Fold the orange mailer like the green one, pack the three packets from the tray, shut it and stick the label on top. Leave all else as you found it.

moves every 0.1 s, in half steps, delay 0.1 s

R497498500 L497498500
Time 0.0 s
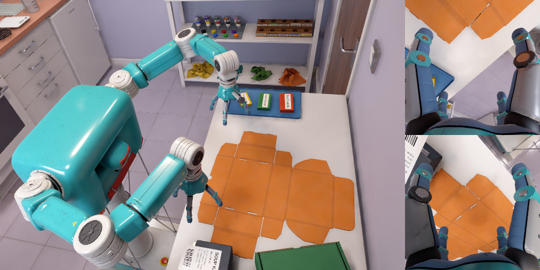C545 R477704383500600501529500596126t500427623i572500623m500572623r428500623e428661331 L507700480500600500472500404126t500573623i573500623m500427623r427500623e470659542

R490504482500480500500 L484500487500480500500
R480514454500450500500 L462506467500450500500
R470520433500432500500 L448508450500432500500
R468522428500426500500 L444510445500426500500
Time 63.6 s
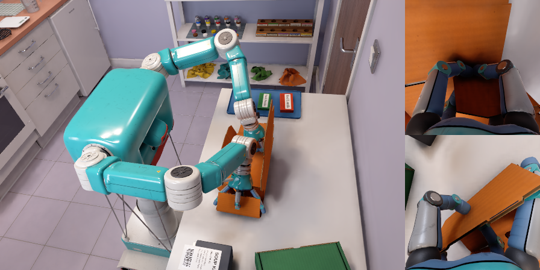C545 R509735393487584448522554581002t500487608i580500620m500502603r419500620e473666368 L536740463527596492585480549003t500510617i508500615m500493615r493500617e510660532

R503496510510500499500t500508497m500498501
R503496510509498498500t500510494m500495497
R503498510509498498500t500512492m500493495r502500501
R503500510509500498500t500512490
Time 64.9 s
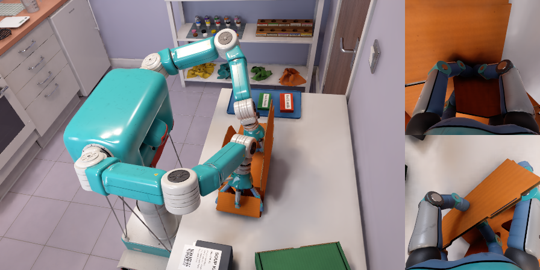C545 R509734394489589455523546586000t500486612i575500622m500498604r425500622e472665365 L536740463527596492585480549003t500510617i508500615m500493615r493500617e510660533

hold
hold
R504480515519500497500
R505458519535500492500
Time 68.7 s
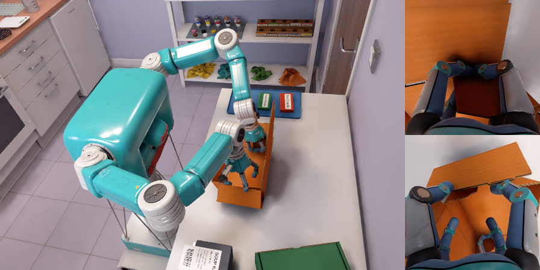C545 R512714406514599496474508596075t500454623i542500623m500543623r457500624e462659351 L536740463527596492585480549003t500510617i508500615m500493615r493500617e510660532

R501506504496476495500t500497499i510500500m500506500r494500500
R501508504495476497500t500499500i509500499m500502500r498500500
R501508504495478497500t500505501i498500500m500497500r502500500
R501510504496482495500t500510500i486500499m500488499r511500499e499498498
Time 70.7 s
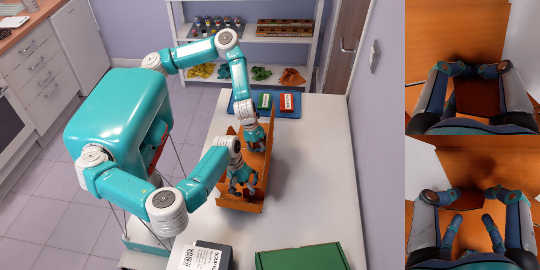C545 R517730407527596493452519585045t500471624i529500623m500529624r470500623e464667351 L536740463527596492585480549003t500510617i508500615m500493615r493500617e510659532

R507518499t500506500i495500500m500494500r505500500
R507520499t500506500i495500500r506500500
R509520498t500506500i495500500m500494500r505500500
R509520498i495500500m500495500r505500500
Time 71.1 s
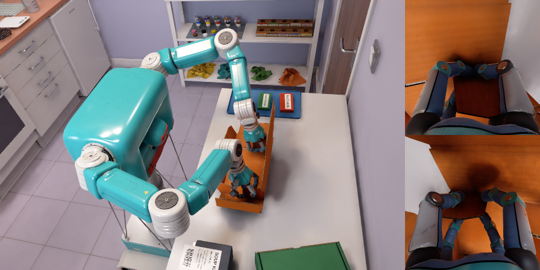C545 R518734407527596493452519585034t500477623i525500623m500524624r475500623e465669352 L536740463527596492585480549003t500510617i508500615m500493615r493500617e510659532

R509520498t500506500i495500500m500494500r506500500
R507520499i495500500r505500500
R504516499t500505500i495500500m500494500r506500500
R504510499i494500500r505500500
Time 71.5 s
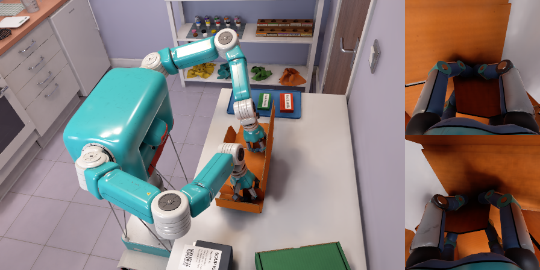C545 R519738407526596493452519585022t500483623i519500623m500518624r481500623e466672352 L536740463527596492585480549003t500510617i508500615m500493615r493500617e510659532

R504506499t500504499i496500499m500494498r505500498
Rt500511494i486500493m500484491r515500492
Rt500517490i479500487m500477485r523500486
Rt500498501i502500502m500503502r498500502
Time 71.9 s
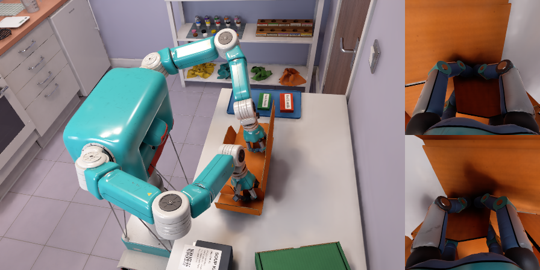C545 R519739407526596493452519585004t500491621i509500620m500508620r492500619e466673352 L536740463527596492585480549003t500510617i508500615m500493615r493500617e510659532

Rt500498501i503500502m500502501r496500502
Rt500506497i491500496m500490495r507500496
Rt500516490i478500485m500478484r521500485
Rm500479485r520500486
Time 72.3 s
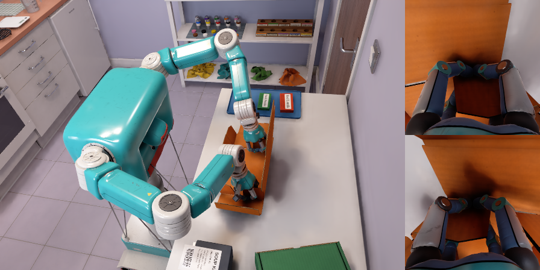C545 R519739407526596493452519585003t500491621i508500620m500508620r492500619e466673352 L536740462527596492585480549003t500510617i508500615m500493615r493500617e510659532

Ri481500487r517500488
Ri481500486m500479485r518500488
R503500500r518500487
R503504500t500514491i480500486m500478484
R502508499t500514490i480500485m500478483r519500486
R502514499t500515489i478500483m500476481r520500485
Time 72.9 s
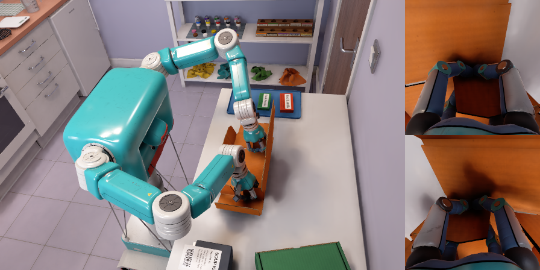C545 R520740407527596493452519585003t500491620i508500620m500508620r493500619e466673352 L536740463527596492585480549003t500510617i508500615m500493615r493500617e510659532

R502520499
Rt500515490i478500484m500477482
hold
hold
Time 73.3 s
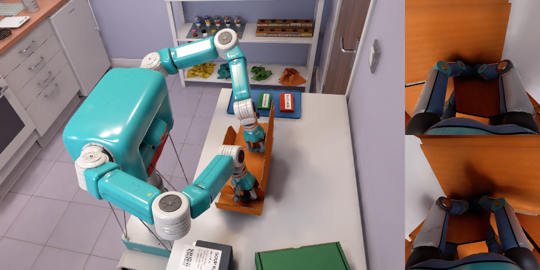C545 R520740407528596494452520585003t500492620i508500620m500508620r493500619e466674352 L536740463527596492585480549003t500510617i508500615m500493615r493500617e510660532

Rt500512492i482500487m500481486r517500488 Lt500495497i492500496m500508496r509500495
Rt500509494i485500490m500484490r514500491 Lt500499499i498500499m500502499r502500499
Rt500508496i488500492m500487492r511500493 Lt500501500i501500500m500499500r499500500
Rt500507497i489500494m500489494r509500495 Lt500503501i503500501m500497501r497500501
Rt500506497i491500495m500490495r508500496 Lt500504501i504500501m500496501r496500501
Ri492500495m500491495r507500496 Lt500508503i508500504m500492504r491500503
Rt500505497i493500496m500492496r506500497 Lt500514505i515500507m500485507r485500505
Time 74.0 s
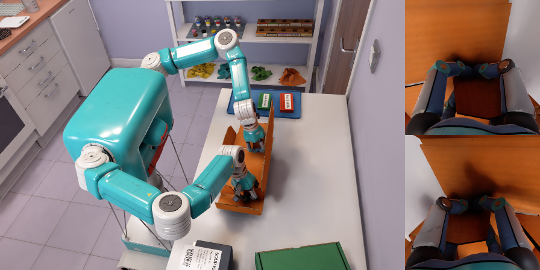C545 R520740407528596493452520585004t500491620i509500620m500508620r493500619e466674352 L536740462527596492585480549005t500511616i508500614m500492614r491500616e510660532

Lt500518507i521500510m500479510r480500507
Ri494500497 Lt500520508i527500511m500474511r478500508
Rm500493497 Lt500518506i531500511m500470511r479500506
Rt500504498r505500497 Lt500514505i534500511m500467511r483500505
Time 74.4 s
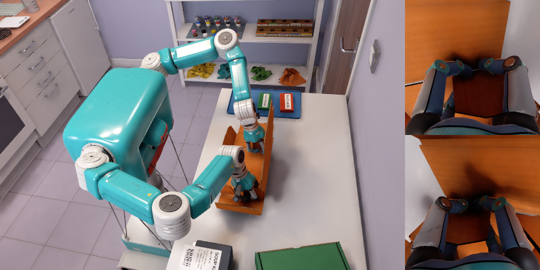C545 R520740407528596493452520585004t500491620i509500620m500508620r492500619e466674352 L536740462528596491585480549024t500527622i511500616m500489616r475500622e510659532

Li537500510m500464510r488500503
R500520500 L492518509505498509500t500498500i543500510m500458510r492500502
R500522500 L483484520508496522500t500493498i546500509m500455509r505500499
R499526498 L473456530510492531500t500494498i547500505m500454505r507500498
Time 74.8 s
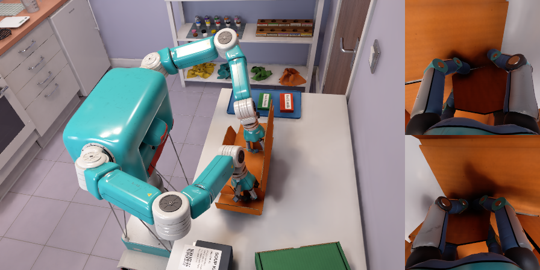C545 R520740407528596493452520585004t500491620i509500619m500508620r492500619e466674352 L535738463524597492585483549043t500535625i521500621m500479621r461500626e510658533

R499528498 L470438536508490532500t500497498i536500499m500466499r508500498
R500530497 L468428540506488526500t500502499i498500498m500503498r501500498
Re504508505 L460438552505484519500i479500498m500521498
L456452568505478512500t500496499i502500499m500498499r509500498
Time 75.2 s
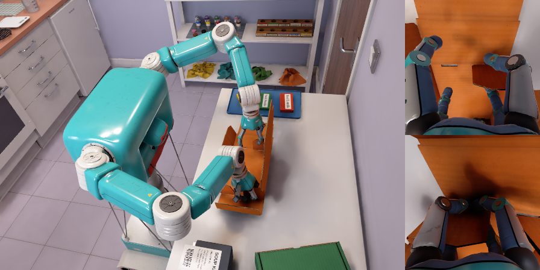C545 R520741407528596494452519585003t500491620i508500619m500507619r492500619e466673353 L527725471503600498583498556073t500532623i556500625m500445625r460500625e507652541

L452464577501476504500t500491498i504500500m500496500r519500496
R498530494 L451480569501476502500t500506500i492500499m500507499r497500500
L458496559501476502500
L466510549501478502500t500512501i487500498m500512498r488500501
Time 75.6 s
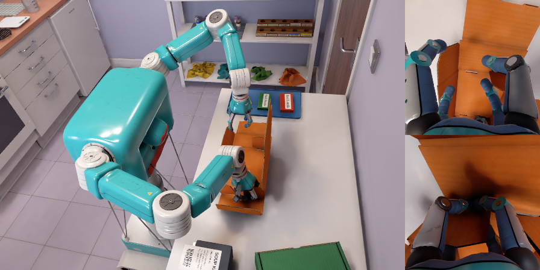C545 R520741408528596494452520585003t500491620i508500619m500507619r492500619e466673353 L516719486500600500572500569064t500531623i548500624m500453624r470500622e502647556

L471520540500478500500i495500499m500504499e483496535
L479534531500482500500t500506500i502500500m500498500r494500500
L493552516i503500500
Rm500494498r505500498 L511560504501498502500t500506500i505500500m500495500r494500500
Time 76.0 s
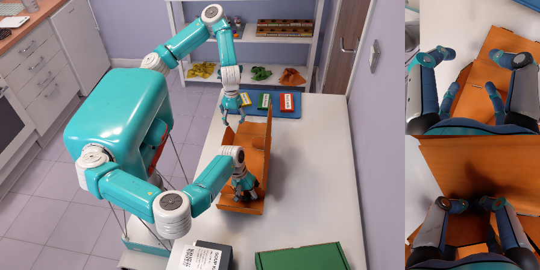C545 R520741408528596494452520585003t500491620i508500619m500507619r492500619e466673353 L510725495501600500561500579067t500541623i541500623m500460623r460500623e500648562

L532554494i504500500m500494501
L551540486t500505500i506500500m500488502r494500500
L565522477t500504500m500482502
L568512472t500504500i505500500m500475502r495500500
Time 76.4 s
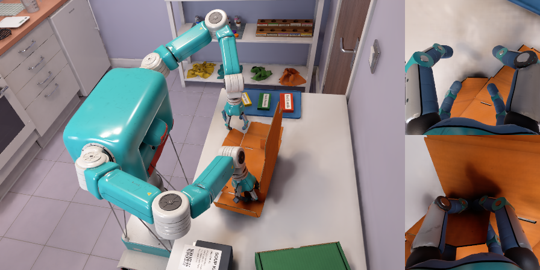C545 R520741406528596492453521586004t500489620i508500618m500507619r493500619e466673352 L516734495499600501562500579064t500546623i546500623m500468621r454500623e503654559

L566506466t500504500i504500500m500469502r496500500
L560502463t500504500i504500500m500463501r496500500
L553500458t500504500i504500500m500455499r496500500
L543500451496502498500m500450497
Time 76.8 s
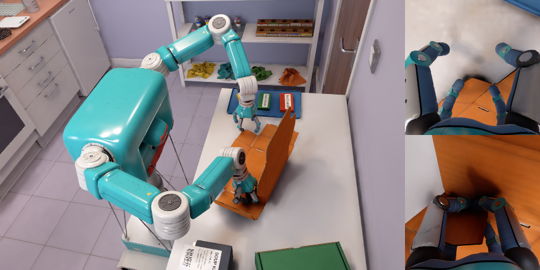C545 R521741404528596490456522587007t500487621i507500619m500507619r493500619e466673352 L527735492499600502562499578067t500551623i550500623m500470621r450500623e506657554

L529502447499510498500t500504500i505500500m500456491r495500500
L519500442497520497500t500504500i505500500m500467489r495500500e513502447
L512500430495526497500t500505500i505500500m500463488r494500500
R505502496500500500500 L503500500500494500500t500497500i498500500m500464490r502500500
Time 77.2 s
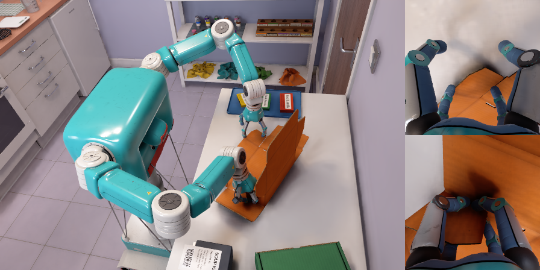C545 R521741404527596489458522588008t500486622i507500619m500507619r493500619e466673352 L531735486498600503573499568088t500555623i555500623m500454624r445500623e508658547

Lt500496500i496500500m500459490
Lm500468489
Lm500483492
Lm500487494
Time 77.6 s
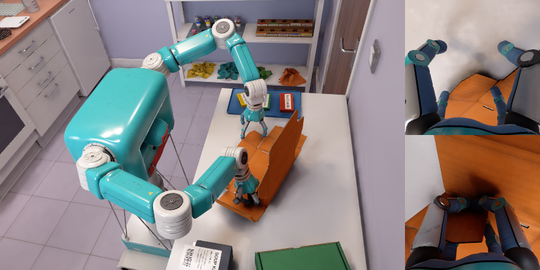C545 R522740403527595488461523589007t500487622i508500620m500507620r493500619e466672352 L532736488497600503570500571107t500553623i553500623m500432621r447500623e507657550

Lm500491496
Lm500494497
Lm500497499
Lm500499500
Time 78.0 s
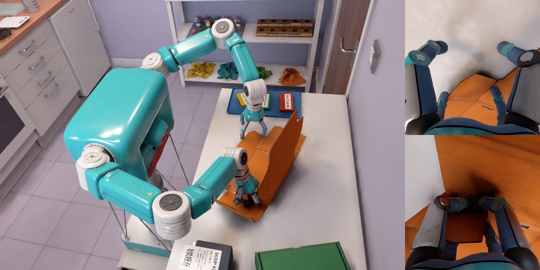C545 R522740402528595488460523589007t500487622i508500620m500507620r493500619e466672352 L531735488498600503570500571106t500552623i552500623m500433620r447500623e507657550

Lm500502501
Lm500504501
Lm500505501
Lm500506501
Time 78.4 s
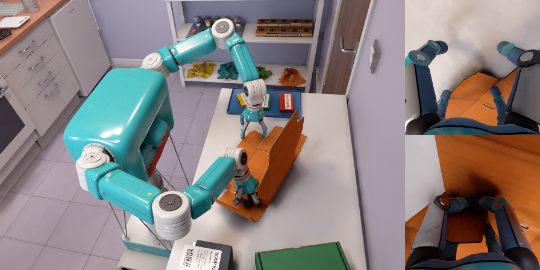C545 R522740402528595488460523589007t500487622i508500619m500508620r493500619e466672352 L531735487498600502570500572100t500552623i552500623m500439622r447500623e507657550

Lm500506501
Rt500509496i493500496m500492495r506500497 L500498497t500502500i499500500m500504501r502500500
Rt500513493i487500492m500486491r512500493 L498494507t500496500i491500500m500511501r509500500
Rt500514492i486500491m500485490r513500492 L497486518t500501500i501500500m500503501r499500500
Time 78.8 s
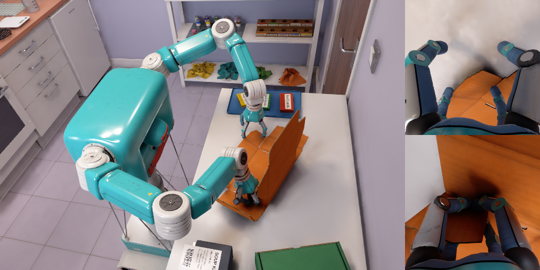C545 R522740403528595489460522589006t500488622i508500619m500508620r494500619e466672352 L531735488498600502569500572093t500552623i551500623m500445623r449500623e507657550

Rt500513493 L498458517
L501430504t500501500i504500500m500499500r496500500
L504422483500506500500
L509432464500514500500t500497500i498500500m500503500r503500500
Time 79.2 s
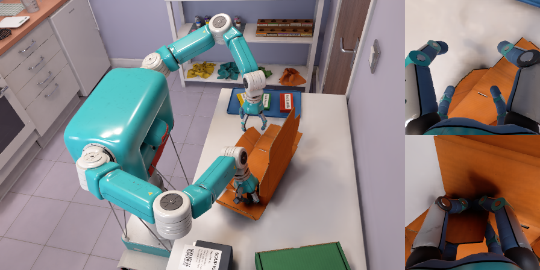C545 R522740404528595489459522588005t500490621i508500619m500508620r494500619e466672352 L532723489498600502570500571091t500552623i552500623m500448623r448500623e505652552

R496506501501498502500 L511456436499524498500t500496500i495500500m500506500r506500500
L513474413496532498500t500497500i498500500m500502500r502500500
L514488402496538498500i497500500m500503500r503500500
L516494398499540498500t500493499i490500499m500510499r510500499
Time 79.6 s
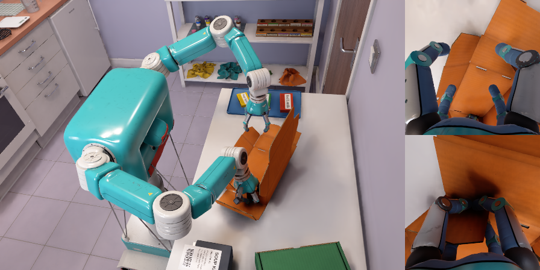C545 R522740404528596490458522588005t500490621i508500619m500508620r494500619e466673352 L535717471499600500584500554084t500549623i549500623m500451623r451500623e508652537

L515502396499538498500t500497500i496500500m500504500r504500500
L513506398499538498500t500497500i496500500m500504500r504500500
L513508400499536498500t500497500i496500500m500504500r504500500
L512508409499534498500t500492500i489500499m500511499r511500499
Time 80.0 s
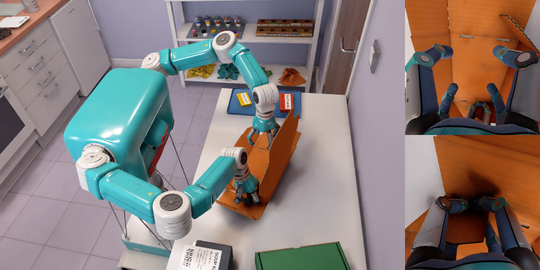C545 R522740404528596490458522588005t500490621i508500619m500508620r494500619e466673352 L538718449500600500596500528074t500545623i543500623m500457623r457500623e508657515

L507506442499522498500t500498500i497500500m500503500r503500500
Li503500500m500497500r497500500
Rt500511494i486501492r513501492
Ri486501491r513501492 L501496502
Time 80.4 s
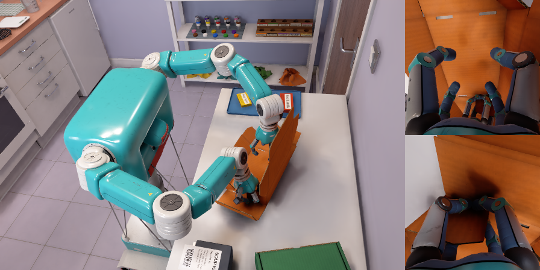C545 R522740404528596490458522588005t500490621i508500619m500508620r494500619e466673352 L539719442500600500598500518069t500542623i541500623m500459623r459500623e507660507

Ri486501491r513501491
Ri486502491r513502491
Ri486502491r513502491
Ri486502491r513502491
Ri486502491r513502491 L498496501
Ri486502491r513502491 L496494501
Ri486502491r513502491
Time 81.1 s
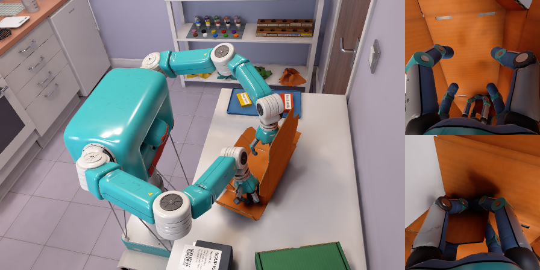C545 R522740404528596490458522588005t500490621i508500619m500508620r494500619e466673352 L539719442500600500598500519071t500542623i543500623m500457623r458500623e507660507

Ri486502491r513502491
Ri486502491r513502491
Ri486502491r513502491
Ri486502491r513502492 L497510503t500499500i498500500m500502500r502500500
Ri486502491r513502492 L492540506500496500500t500493499i490500499m500510499r510500499
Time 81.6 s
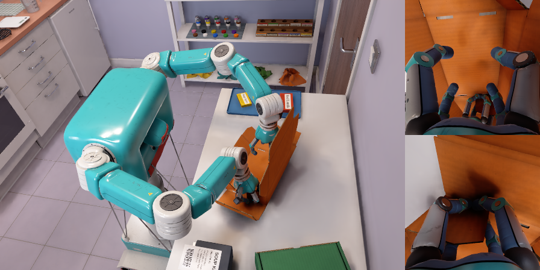C545 R522740404528596490458522588005t500490621i508500619m500508620r494500619e466673352 L539718442500600500598500519071t500542623i543500623m500457623r458500623e507660507

Ri486503491m501485490r513503491 L491566511500492500500t500495500i495500500m500505500r505500500
Ri486503491m501485490r513503491 L488574510500492500500t500495500i493500500m500506500r506500500
Ri486503491m501485490r513503491 L489566509500494500500t500499501i500500501m500500501r500500501
Ri486503491m501485490r513503491 L492552506500496500500
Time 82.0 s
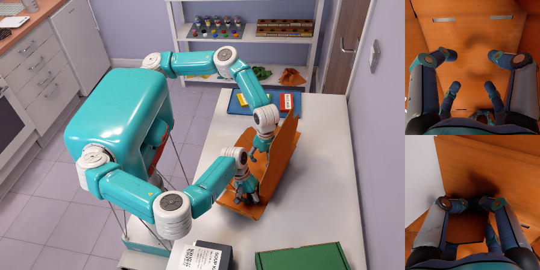C545 R522740404528596490458522588005t500490621i508500619m500508620r494500619e466673352 L537734444500600500597500524059t500537623i536500623m500464623r464500623e509667509

Ri486503491m501485490r513503491 L495538504i501500500
R496504501i486503491m501485490r513503491 L496528501500498500500
Ri486503491m501485490r513503491 L494524502501496502500
R497504505i486503491m501485490r513503491 L488524507501492502500
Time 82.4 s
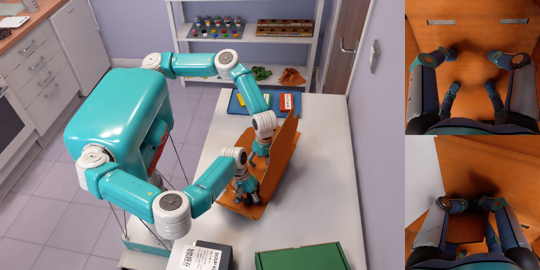C545 R522740404528596490458522588005t500490621i508500619m500508620r494500619e466673352 L536738444501600500597499525060t500537623i537500623m500463623r463500623e509669510

R496504508i486503491m501485490r513503491 L476524515501486502500
R497504513i486503491m501485490r513503491 L463524521503480503500m500498501
R497502515t500510494i486503491m501485490r513503491 L455524524503476503500
R499502514i486504491m501485490r513503491 L452524524503474503500i503500502m500495502
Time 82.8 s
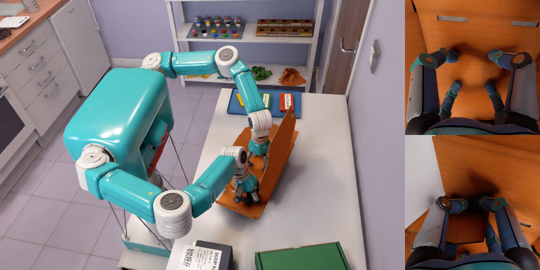C545 R521740405527596489458522588005t500490621i508500619m500508620r494500619e466673353 L532738447502600499592499539058t500538623i534500622m500467622r462500623e510666514

R499502514i485504490m501485490r513504491 L451524523504472505500i505500502m500494502
R500502513i485504490m501485490r513504491 L454524520504476505500m500492502
R501506510i485504490m501485490r513504491 L463518515504484505500t500498499i508500502m500491502
R499512506i485504490m501485490r513504491 L476506512504492505500m500490502r503500500
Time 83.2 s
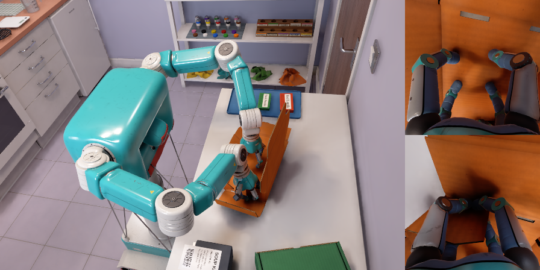C545 R522740407527596490458522588005t500490621i508500619m500508620r494500619e467673355 L524738450502600499584499554057t500538623i533500622m500467622r461500623e510663518

R500520503i486504491m501485490r513504491 L483488504501498502500i502500501m500498501r503500500
R498526501i485504491m501485491r512504492 L479464497497500497500t500494499i491500498m500509498r510500498
R498530501t500512493i487500492 L468442490492500491500t500490498i481500495m500520495r515500496
L453436484487500485500t500485496i475500492m500525492r522500493e485438513
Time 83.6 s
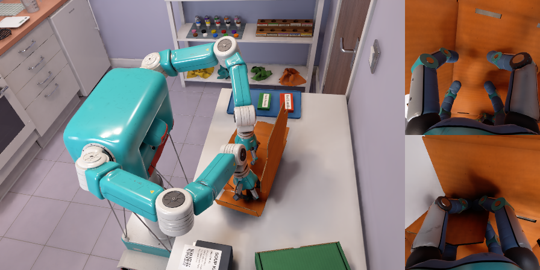C545 R522741407529595490458522588004t500490621i508500619m500507619r494500618e467673355 L519732449504600497584498555047t500532622i529500621m500471622r469500622e509658520

R498530501 L441442482485500482500t500502501i503500501m500497501r497500501
L435458481487500482500t500505503i510500504m500490504r493500504
L434476480489500483500t500505503i513500505m500488505r491500504
L432490478490500485500
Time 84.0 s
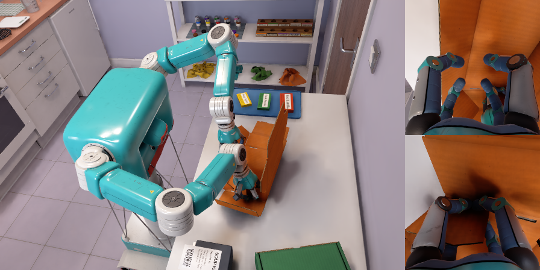C545 R522741407529595489458522588004t500490621i508500619m500507619r494500618e467673355 L505722445519597487583492555047t500531623i529500623m500471623r470500623e505646519

L431498480490500485500t500499500i499500500m500501500r501500500
L431500480490500485500t500495499i491500498m500509498r509500498
L442500483491500486500t500498499i497500499m500503499r503500499
L471500490t500499500i501500500m500499500r500500501
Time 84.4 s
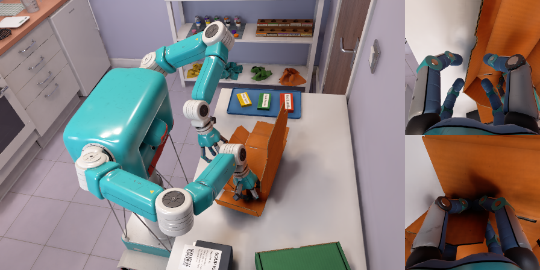C545 R522741407529595490458522588004t500490621i508500619m500507619r494500618e467674355 L491722440530593480582486556039t500528623i525500622m500475622r474500622e501641511

L495500497i504500501r497500501
Lt500501501
L503498500500500500500
L503498500r499500500
hold
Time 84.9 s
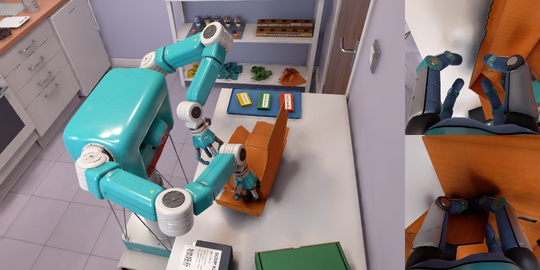C545 R522741407529595490458522588004t500490621i508500619m500507619r494500618e467673355 L489722440531593480582485556044t500529623i529500623m500472623r471500623e500641510

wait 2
L506502498
hold
L504500499
hold
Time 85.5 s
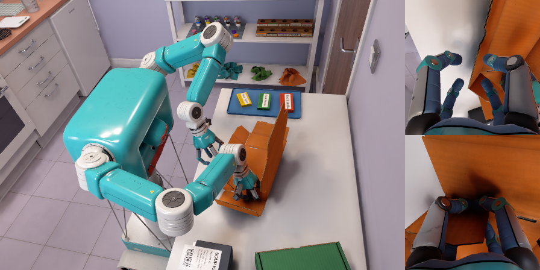C545 R522741407529595490458522588004t500490621i508500619m500507619r494500618e467673355 L490723440531593480582485556044t500529623i529500623m500471623r471500623e500641510

hold
Rt500515491i483500489m500482488r516500489 L517510504499514498500
Rt500523483i472500477m500472476r526500477 L528522508499528496500
Rt500525480i470500473m500469472r529500473 L530528508499528496500
Ri469500472m500469471 L524528504498520494500e512516514
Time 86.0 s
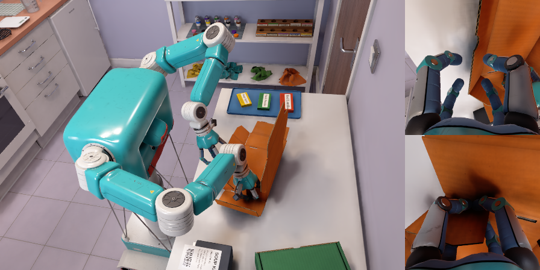C545 R522741407529595489458522588003t500490621i507500618m500507618r494500618e467674355 L494726441530592475589483543044t500529623i529500623m500471623r471500623e503644514

Rr529500473 L516528500498510494500e507512502
L513526497496502495500e505516493
L525512489497500497500
L538494484
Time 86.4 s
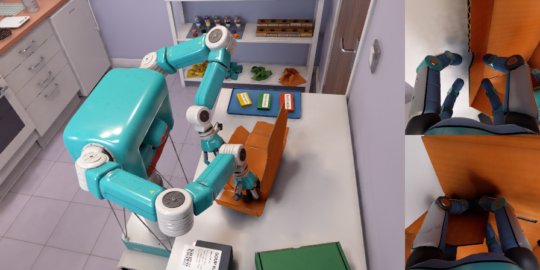C545 R522741407529595490459522588003t500491620i507500618m500507618r494500618e467674355 L498731440532590471590481540044t500529623i529500623m500471623r471500623e504647514

L544480481
L543476483
L538480484
L534486485
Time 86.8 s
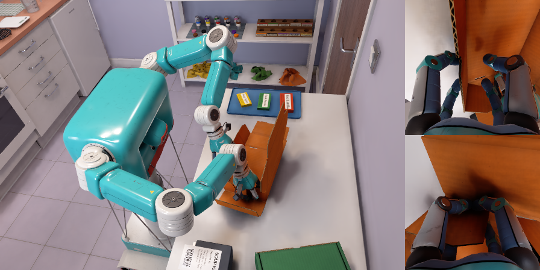C545 R522741407529595490459522588003t500491620i507500618m500507618r494500618e467674355 L506727436532590471590481540045t500529623i529500623m500470623r471500623e505647515

L531490487
L533492486
L521496490
Li495500499
